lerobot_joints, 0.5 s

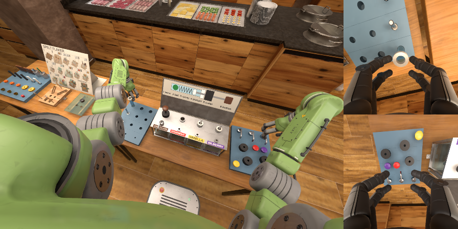R joints 24 -4 72 48 114 155 2, 494 -379 236, 0 0 -100, 4 100 0, 46, tips 18 -31 147, 18 31 146, -18 31 146, -18 -31 146. L joints 27 55 8 20 150 99 10, 617 473 116, 0 0 -100, 38 93 0, 36, tips 18 26 147, 18 -27 147, -18 -27 147, -18 27 147. Torso joints 780. Base. Camera 102 21 834, 52 16 -84, 28 -96 0
{"right_j1.pos": 23.8, "right_j2.pos": -3.9, "right_j3.pos": 71.6, "right_j4.pos": 48.2, "right_j5.pos": 113.8, "right_j6.pos": 155.2, "right_j7.pos": 2.0, "right_grip.pos": 37, "right_thumb_x.pos": 18.4, "right_thumb_y.pos": -31.4, "right_thumb_z.pos": 146.6, "right_index_x.pos": 18.4, "right_index_y.pos": 30.7, "right_index_z.pos": 146.5, "right_middle_x.pos": -18.4, "right_middle_y.pos": 30.7, "right_middle_z.pos": 146.5, "right_ring_x.pos": -18.4, "right_ring_y.pos": -30.7, "right_ring_z.pos": 146.5, "left_j1.pos": 27.4, "left_j2.pos": 55.2, "left_j3.pos": 7.5, "left_j4.pos": 19.7, "left_j5.pos": 149.8, "left_j6.pos": 99.2, "left_j7.pos": 10.1, "left_grip.pos": 29, "left_thumb_x.pos": 18.3, "left_thumb_y.pos": 25.8, "left_thumb_z.pos": 146.9, "left_index_x.pos": 18.4, "left_index_y.pos": -26.6, "left_index_z.pos": 146.7, "left_middle_x.pos": -18.4, "left_middle_y.pos": -26.7, "left_middle_z.pos": 146.8, "left_ring_x.pos": -18.4, "left_ring_y.pos": 26.9, "left_ring_z.pos": 146.6, "t1.pos": 780.4, "forward.pos": 0.0, "left.pos": 0.0, "turn_left.pos": 0.0}

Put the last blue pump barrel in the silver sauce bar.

{"right_j1.pos": 23.8, "right_j2.pos": -4.0, "right_j3.pos": 71.6, "right_j4.pos": 48.2, "right_j5.pos": 113.8, "right_j6.pos": 155.2, "right_j7.pos": 2.0, "right_grip.pos": 37, "right_thumb_x.pos": 18.4, "right_thumb_y.pos": -31.2, "right_thumb_z.pos": 146.6, "right_index_x.pos": 18.4, "right_index_y.pos": 31.4, "right_index_z.pos": 146.5, "right_middle_x.pos": -18.4, "right_middle_y.pos": 31.4, "right_middle_z.pos": 146.5, "right_ring_x.pos": -18.4, "right_ring_y.pos": -31.4, "right_ring_z.pos": 146.5, "left_j1.pos": 27.3, "left_j2.pos": 54.5, "left_j3.pos": 8.2, "left_j4.pos": 20.0, "left_j5.pos": 149.7, "left_j6.pos": 99.5, "left_j7.pos": 10.0, "left_grip.pos": 11, "left_thumb_x.pos": 18.3, "left_thumb_y.pos": 15.7, "left_thumb_z.pos": 144.1, "left_index_x.pos": 18.4, "left_index_y.pos": -13.6, "left_index_z.pos": 143.9, "left_middle_x.pos": -18.4, "left_middle_y.pos": -14.2, "left_middle_z.pos": 143.8, "left_ring_x.pos": -18.4, "left_ring_y.pos": 14.9, "left_ring_z.pos": 143.6, "t1.pos": 780.4, "forward.pos": 0.1, "left.pos": 0.0, "turn_left.pos": 0.0}
